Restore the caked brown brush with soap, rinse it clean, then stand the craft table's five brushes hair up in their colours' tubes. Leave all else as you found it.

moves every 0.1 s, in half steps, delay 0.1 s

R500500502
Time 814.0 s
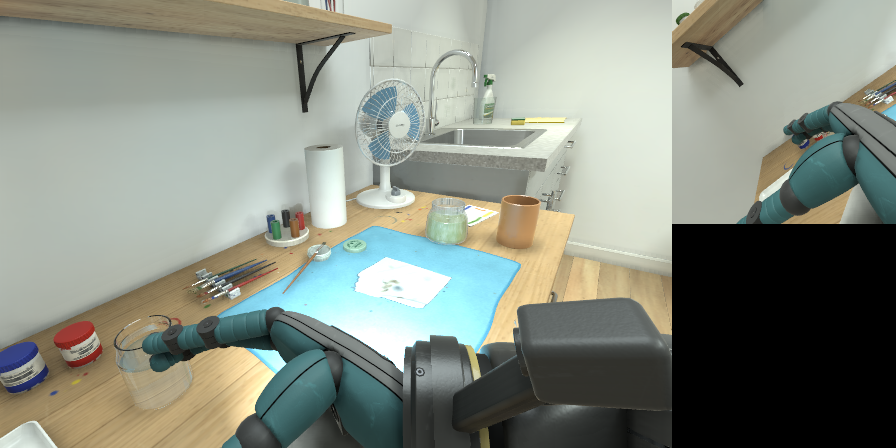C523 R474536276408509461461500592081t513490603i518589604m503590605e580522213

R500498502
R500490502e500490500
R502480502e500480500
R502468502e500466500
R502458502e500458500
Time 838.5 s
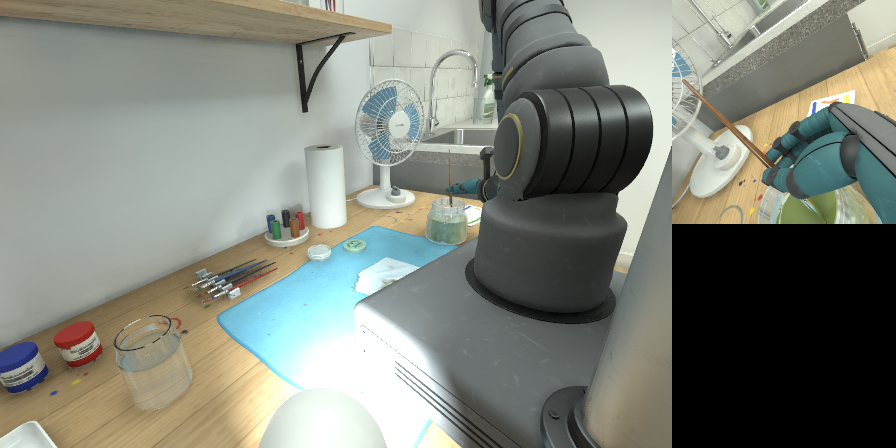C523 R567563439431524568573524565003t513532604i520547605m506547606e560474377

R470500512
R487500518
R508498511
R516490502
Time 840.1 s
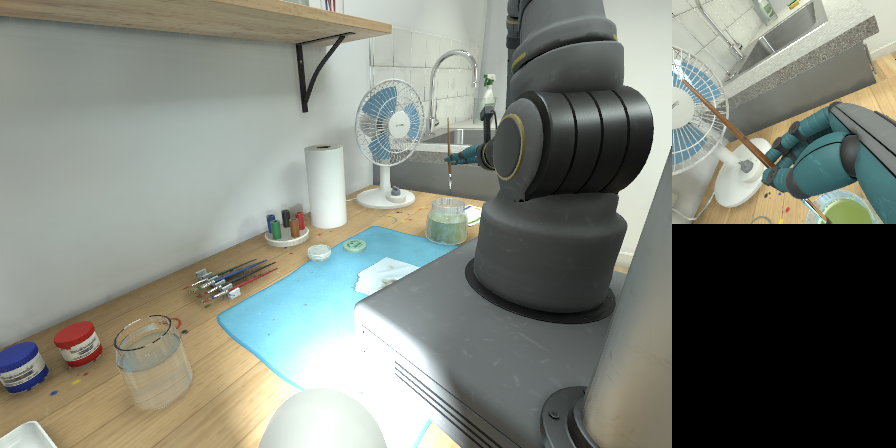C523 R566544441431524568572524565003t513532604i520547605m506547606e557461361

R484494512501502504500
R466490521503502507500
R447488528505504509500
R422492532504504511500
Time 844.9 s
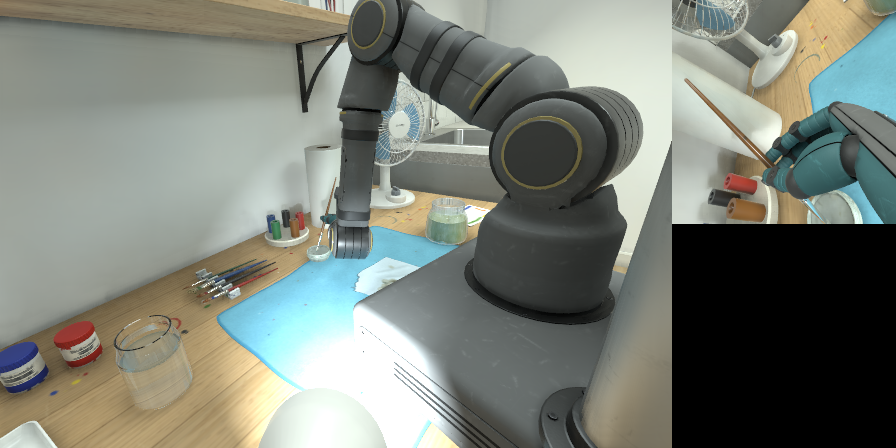C523 R488571424433503575569542559003t513532604i520548605m506547606e516485373

R540498541
R504500503
R465500462
R467500467
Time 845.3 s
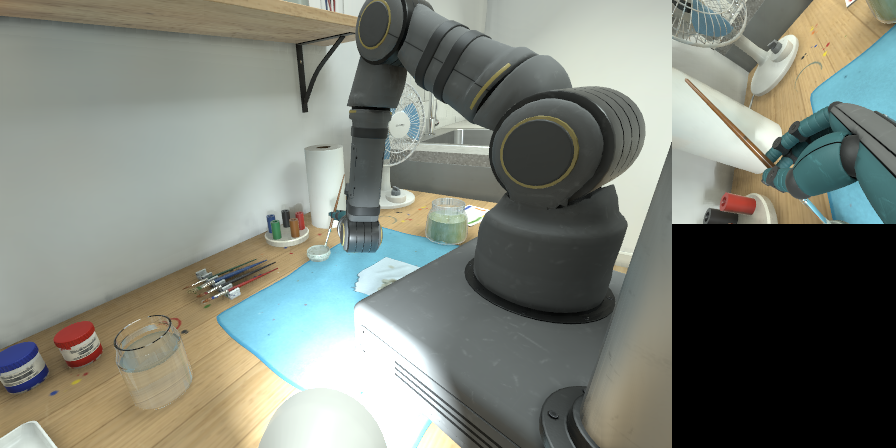C523 R490571426433503575569542559003t513532604i520548605m506547606e518485374

R496500497
R516500517
hold
hold
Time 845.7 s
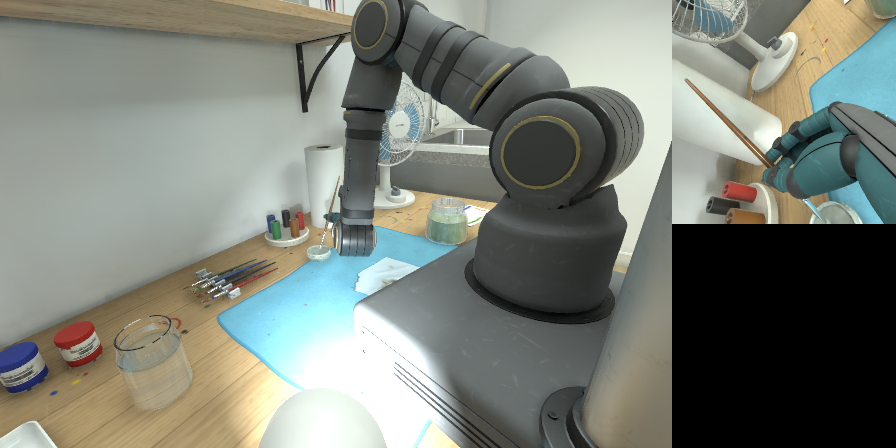C523 R490571426434503575569542559003t513532604i520548605m506547606e517485374

R502498502
hold
R503500505
R512502514
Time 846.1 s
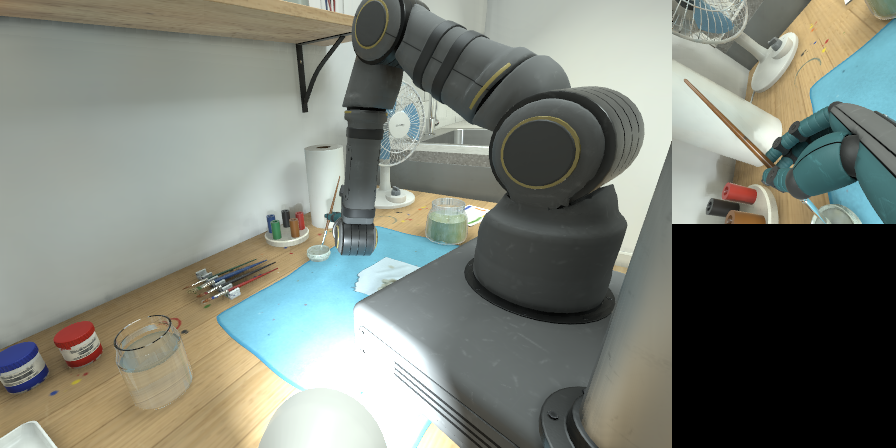C523 R490571426434503575569542559003t513532604i520548605m506547606e518485374

R517504519
R493502493
R465500462
R472500471
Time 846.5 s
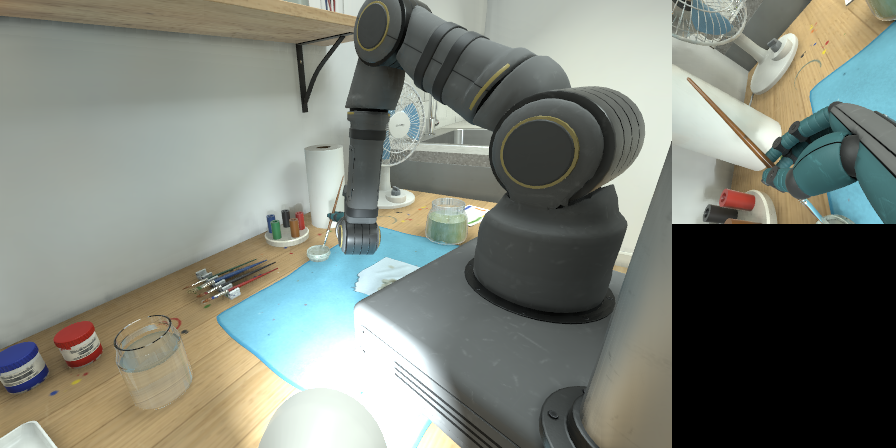C523 R490572425433503575569542559003t513532604i520548605m506547606e517485374

R507500507
R537500538
R540500541e515496508
R500500500
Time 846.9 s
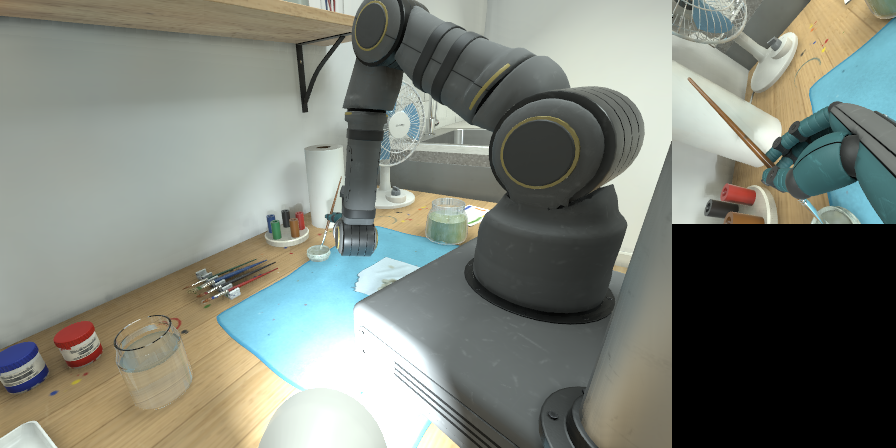C523 R492572428434503575569542559003t513532604i520548605m506547606e518485375

R462498460
R465500464
R502500502
R535500538
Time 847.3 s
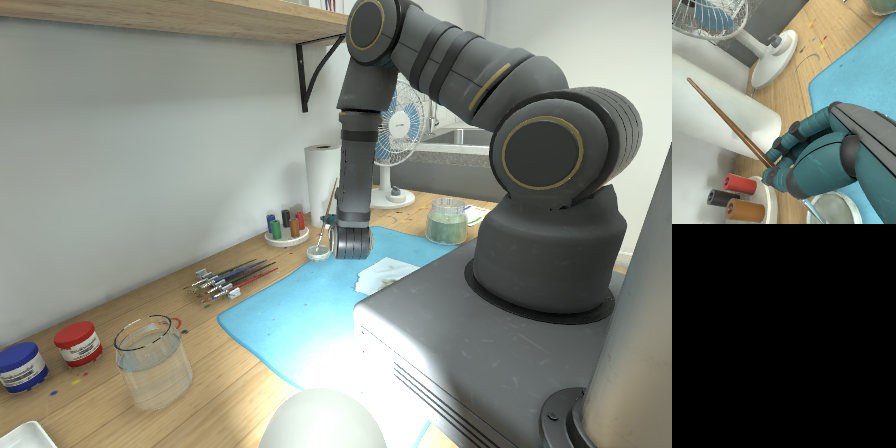C523 R489572424434503575569542559003t513532604i520548605m506547606e516485373

R540500541
R500500498
R462500460
R465498464
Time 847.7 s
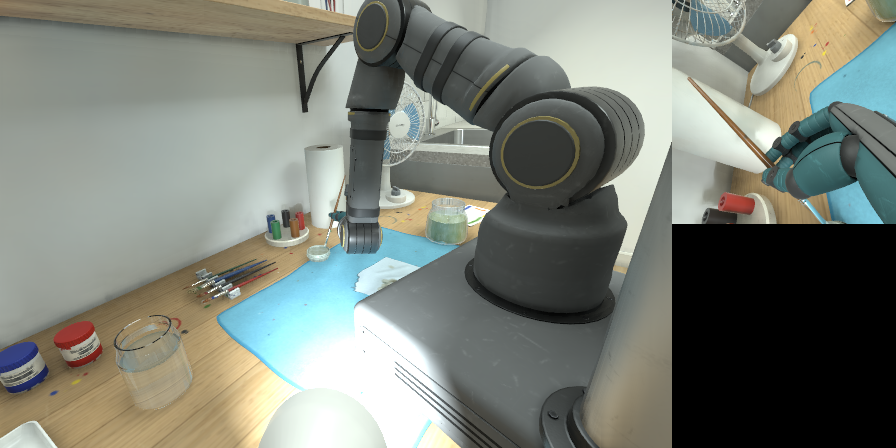C523 R490572426433503575569542559003t513532604i520548605m506547606e517485374

R502498502
R537500538
R540500541
R500500500
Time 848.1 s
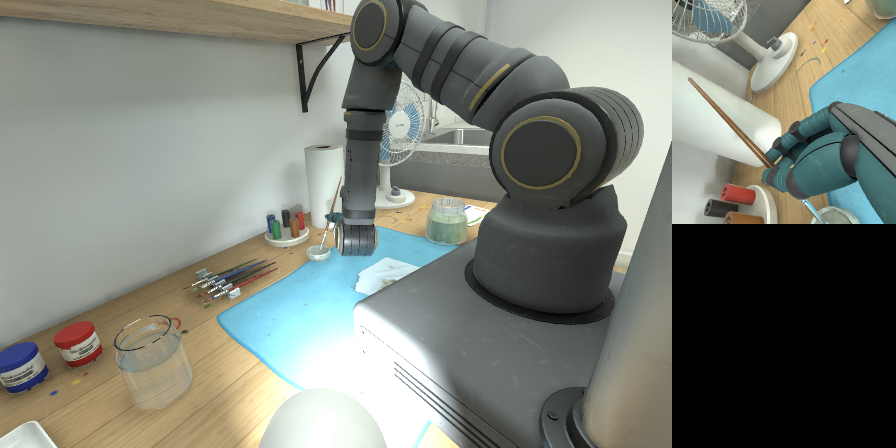C523 R493572428434503575569542559003t513532604i520548605m506547606e518485375

R462498460
R465500464
R502500502
R535500538
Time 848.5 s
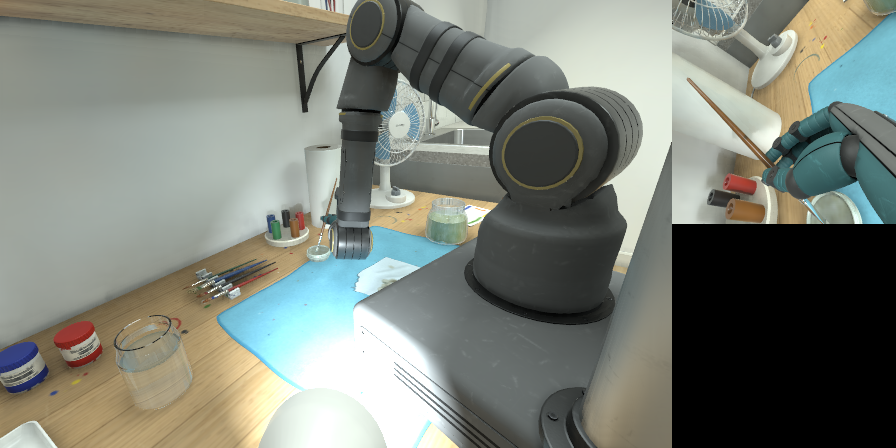C523 R489572424434503575569542559003t513532604i520548605m506547606e516485373

R538500540
R500500500
R462500460
R467500465
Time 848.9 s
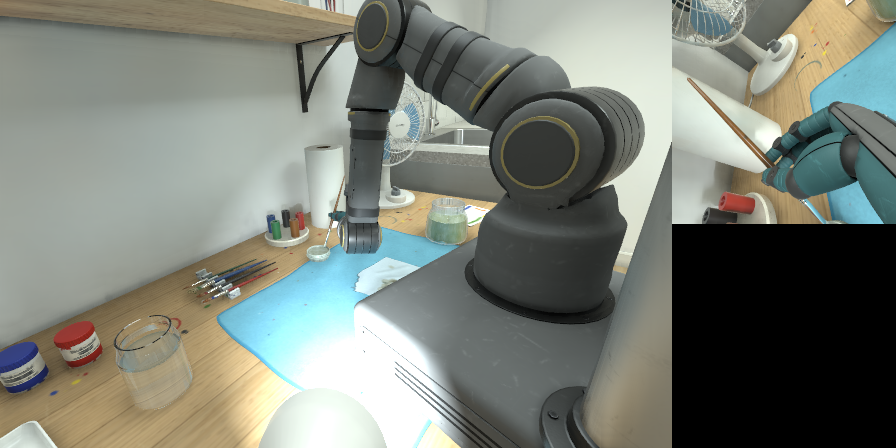C523 R490572426433503575569542559003t513532604i520548605m506547606e517485374

R502500500
R537500536
R538500540
R500498500
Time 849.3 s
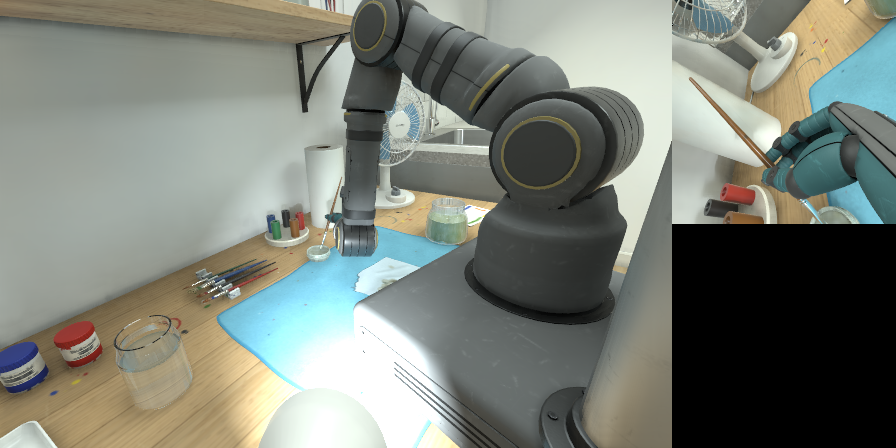C523 R492572428434503575569542559003t513532604i520548605m506547606e518485375

R462498460
R467498465
R502500502
R535500538
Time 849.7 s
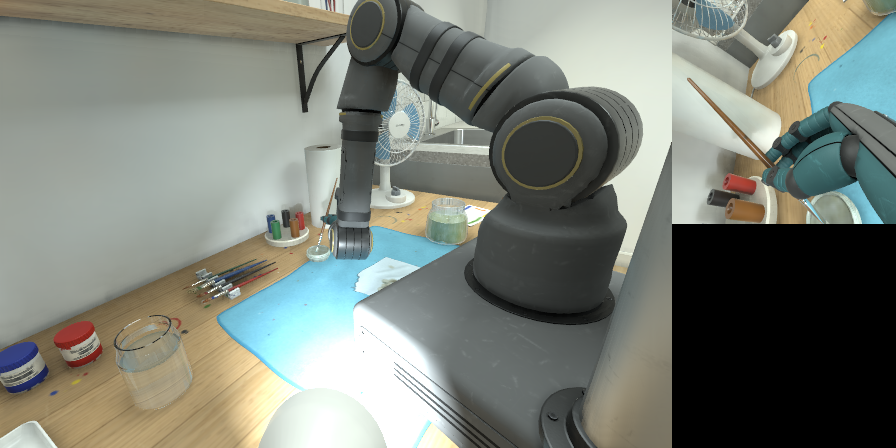C523 R488572424433503575569542559003t513532604i520548605m506547606e516485373

R538500540
R500500500
R462500460
R467500465
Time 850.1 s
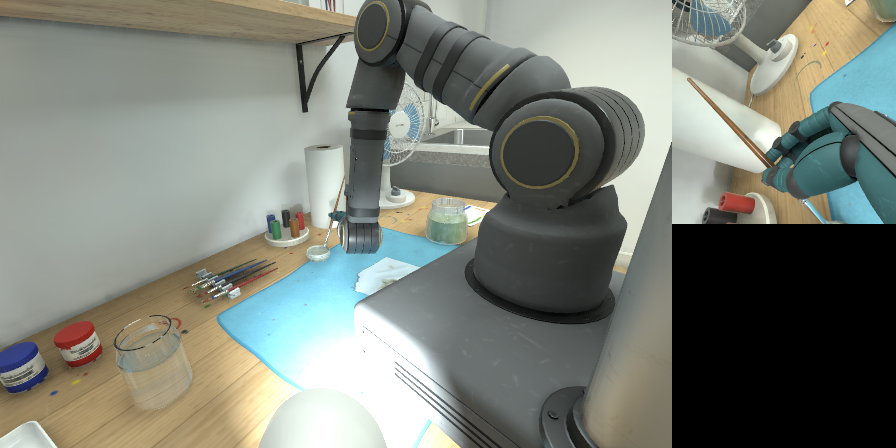C523 R490572426433503575569542559003t513532604i520548605m506547606e517485374

R502500502
R537500538
R538500540
R500498500
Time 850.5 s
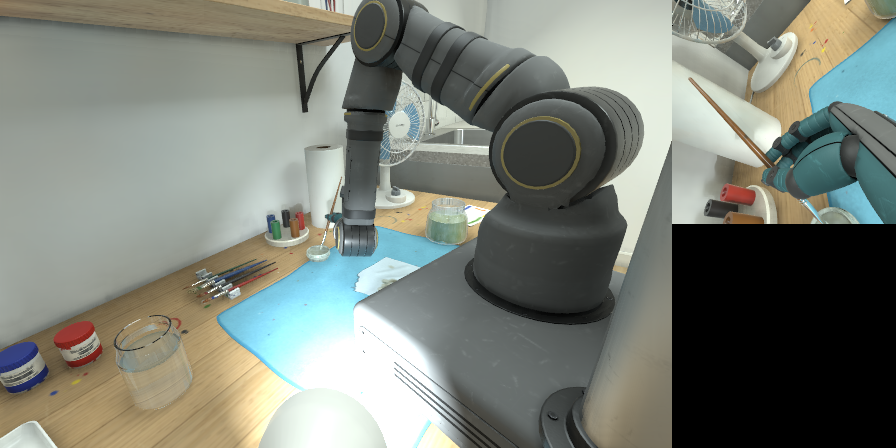C523 R492572428434503575569542559003t513532604i520548605m506547606e518485375

R462498460
R467498465
R502500502
R535500538
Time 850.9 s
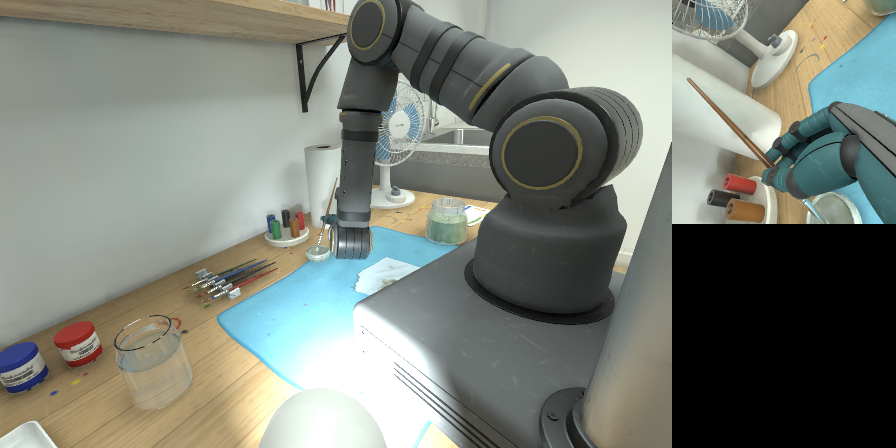C523 R488572424433503575569542559003t513532604i520548605m506547606e516485373

R538500540
R500500500
R462500460
R465500464
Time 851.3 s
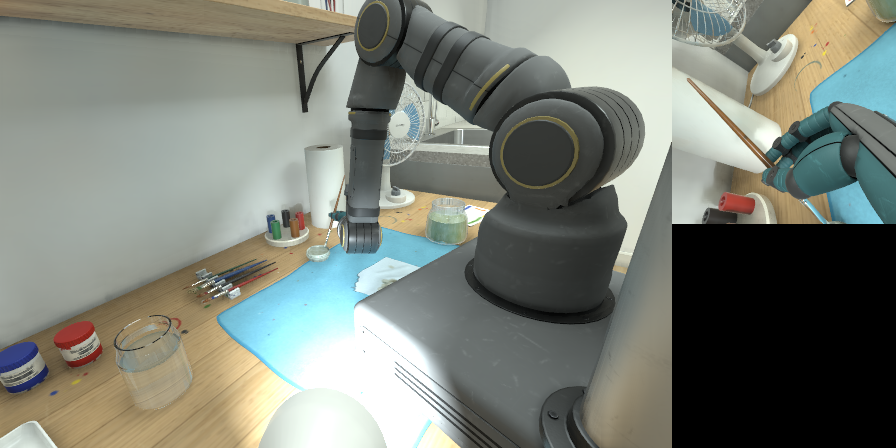C523 R490572426433503575569542559003t513532604i520548605m506547606e517485374

R502500502
R537500538
R540500541
R502500502
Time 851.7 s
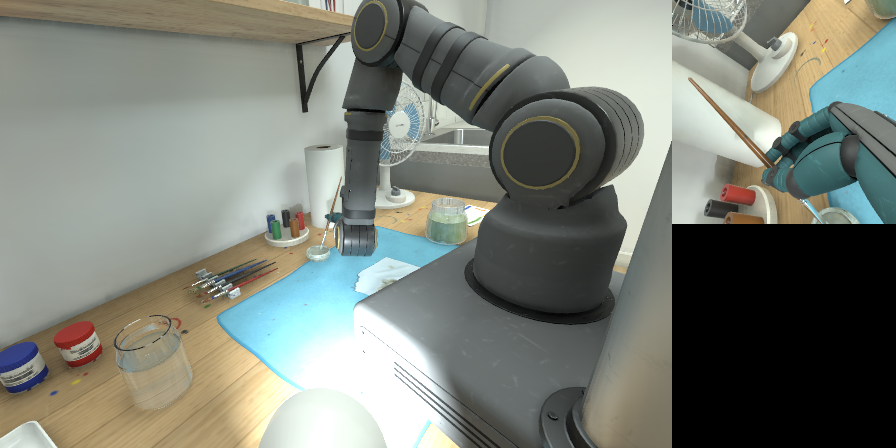C523 R493572428434503575569542559003t513532604i520548605m506547606e518485375

R465498464
R469498467
R497500495
R516500517
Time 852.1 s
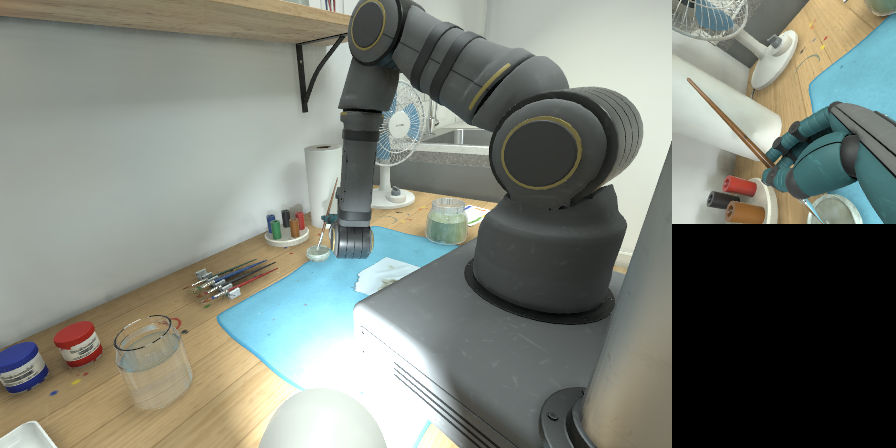C523 R489572424434503575569542559003t513532604i520548605m506547606e516485374

hold
hold
hold
R515500510502500502500
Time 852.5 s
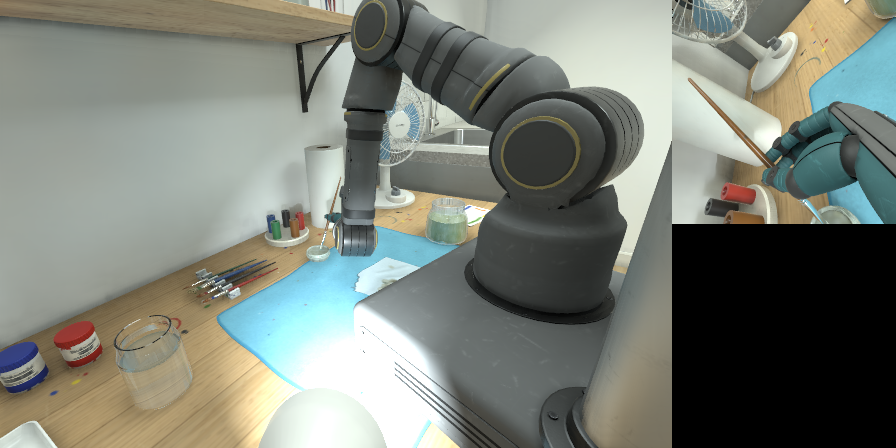C523 R490572426434503575569542559003t513532604i520548605m506547606e517485374

R520500515503500505500
R495502491503500505500
R465500464
R472500473
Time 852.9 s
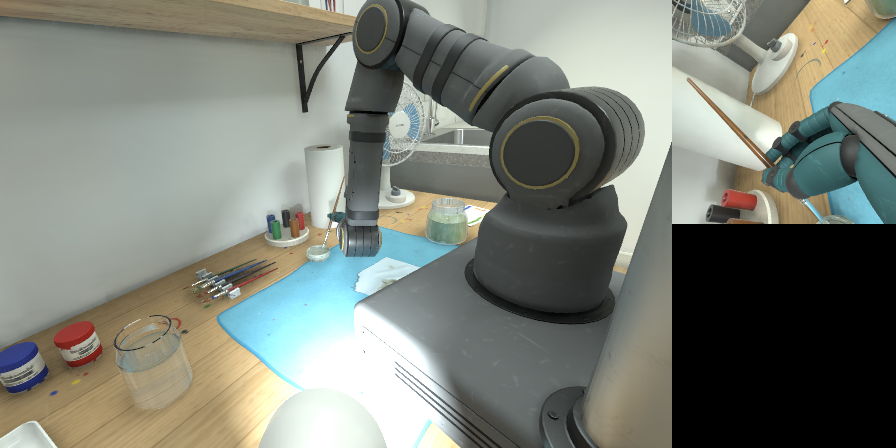C523 R490572425433501575568542560003t513532604i520548605m506547606e517486374

R507500507
R539500538e511498508
R541500539e513498508
R498500498
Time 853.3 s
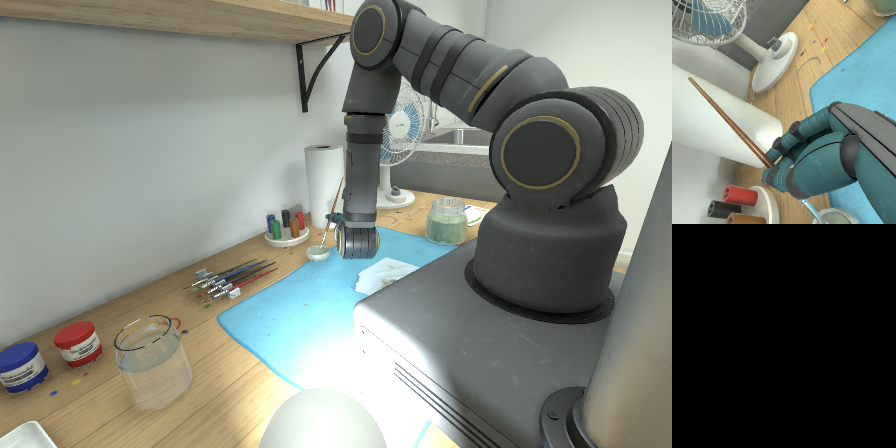C523 R493572428433500575568542560003t513532604i520548605m506547606e517486375

R460500459
R465498466
R504498503
R537500536
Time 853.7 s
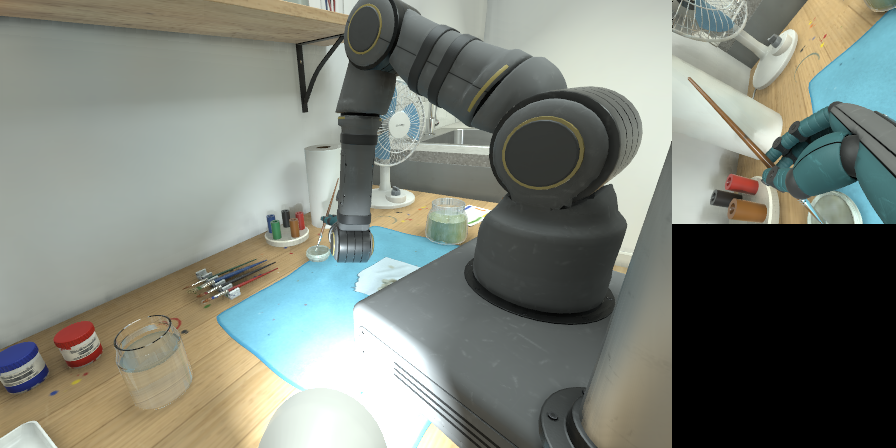C523 R489572424434501575568542560003t513532604i520548605m506547606e516486373

R541500539
R500500500
R459500461
R465500466
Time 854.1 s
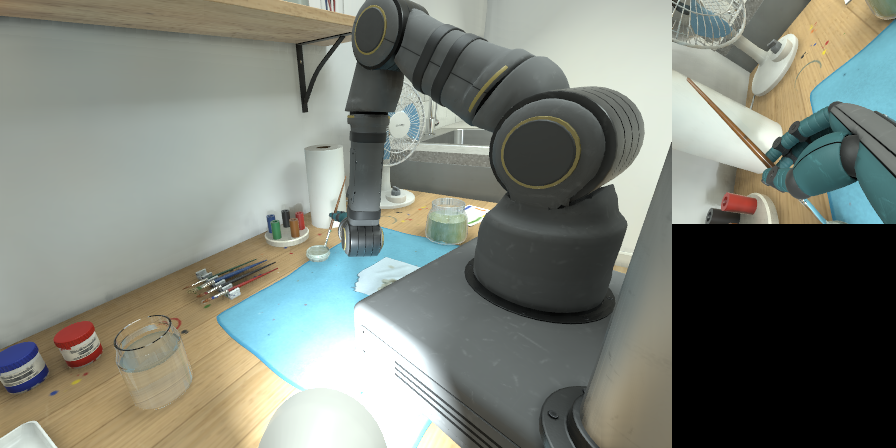C523 R490572426433501575568542560003t513532604i520548605m506547606e516486374

R502500502
R537500536
R541500539
R500498500
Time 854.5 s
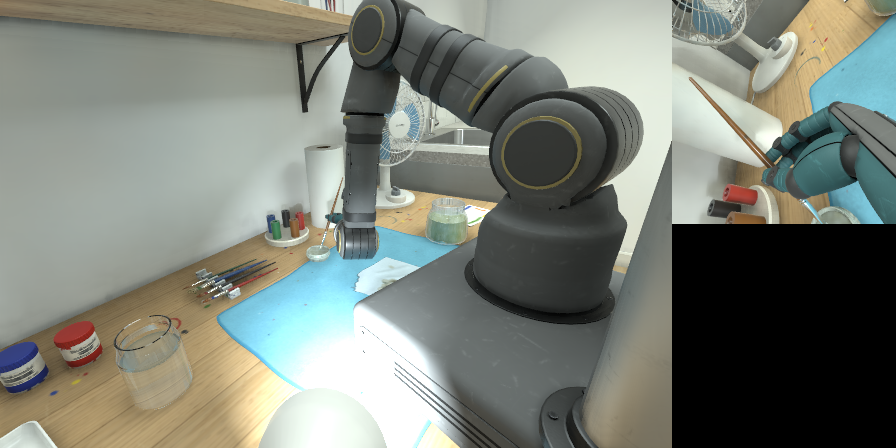C523 R492572427433501575568542560003t513532604i520548605m506547606e516486374

R459498461
R465500466
R504500503
R537500536
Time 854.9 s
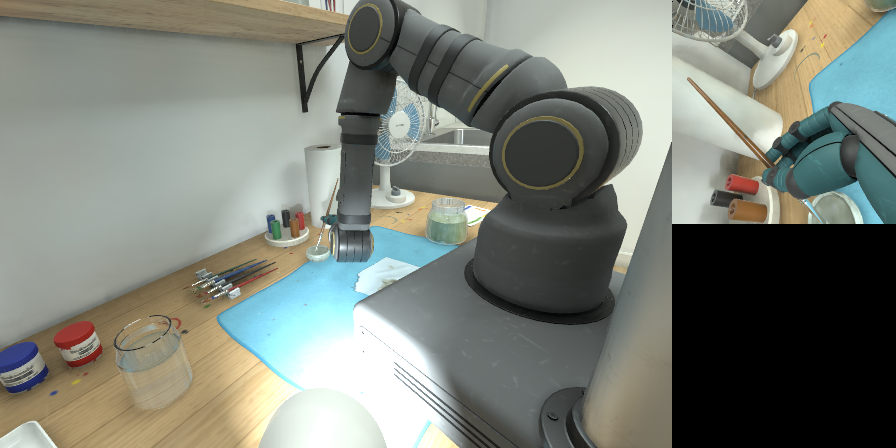C523 R489572424434501575568542560003t513532604i520548605m506547606e516486374

R541500539
R500500500
R459500461
R465500466
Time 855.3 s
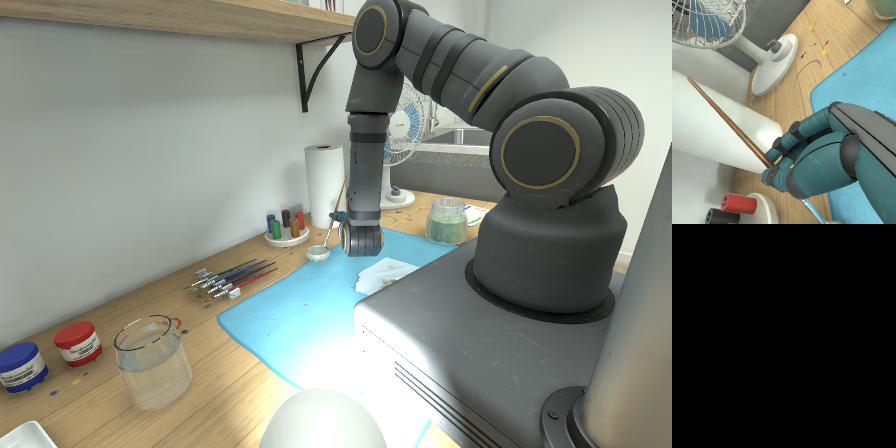C523 R490572426433501575568542560003t513532604i520548605m506547606e516486374

R502500502
R537498536
R541498539
R500498500
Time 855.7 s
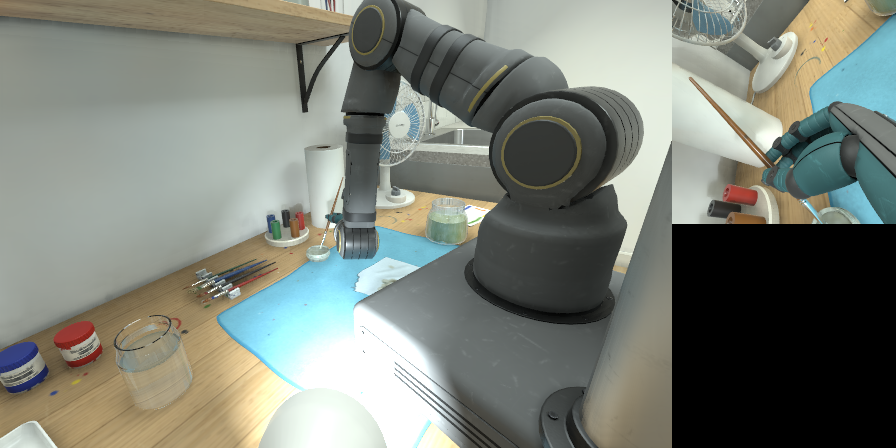C523 R493572428434501575568542560003t513532604i520548605m506547606e518486375

R460500459
R465500466
R502500502
R537500536
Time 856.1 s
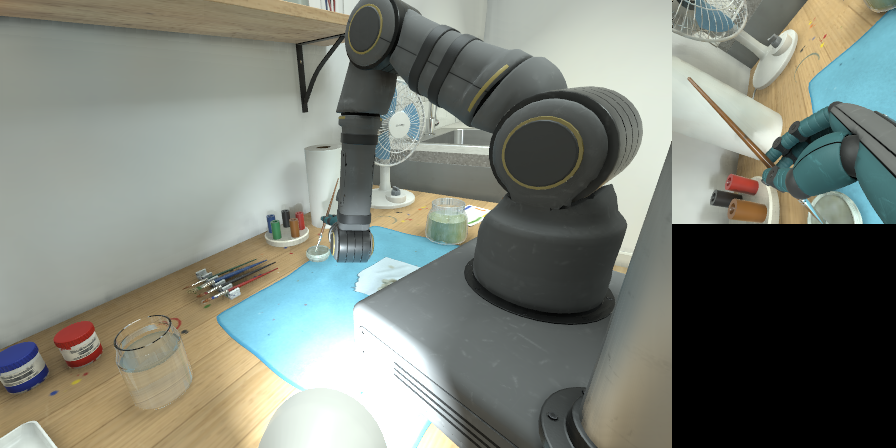C523 R488572424433501575568542560003t513532604i520548605m506547606e515486374

R541500539
R500500500
R459498461
R465500466
